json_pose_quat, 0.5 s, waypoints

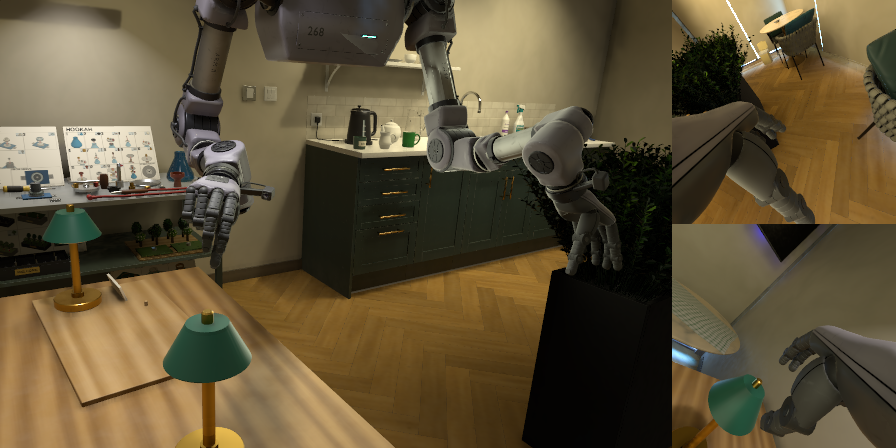R 378 -338 1050, 51 -31 -80, 79 -18 58, 67, tips 15 6 124, 24 88 126, 5 88 126, -11 40 66, -27 38 59. L 534 282 1016, 19 -4 -98, 8 -100 5, 96, tips 15 12 123, 26 -105 124, 5 -106 125, -16 -106 122, -40 -102 103. Base. Camera 1093 -501 1303, -86 43 -27, 43 90 5
{"right": {"position": [0.378, -0.338, 1.050], "rotation": [0.294, 0.761, 0.567, 0.117], "gripper": 0.067, "thumb": [0.015, 0.006, 0.124], "index": [0.024, 0.088, 0.126], "middle": [0.005, 0.088, 0.126], "ring": [-0.011, 0.040, 0.066], "little": [-0.027, 0.038, 0.059]}, "left": {"position": [0.534, 0.282, 1.016], "rotation": [0.023, 0.995, 0.044, 0.092], "gripper": 0.096, "thumb": [0.015, 0.012, 0.123], "index": [0.026, -0.105, 0.124], "middle": [0.005, -0.106, 0.125], "ring": [-0.016, -0.106, 0.122], "little": [-0.040, -0.102, 0.103]}, "base": [0.000, 0.000, 0.000]}

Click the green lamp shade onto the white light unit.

{"right": {"position": [0.352, -0.327, 1.045], "rotation": [0.284, 0.698, 0.638, 0.158], "gripper": 0.070, "thumb": [0.015, 0.004, 0.124], "index": [0.024, 0.089, 0.126], "middle": [0.005, 0.089, 0.126]}, "left": {"rotation": [0.023, 0.994, 0.044, 0.093]}}
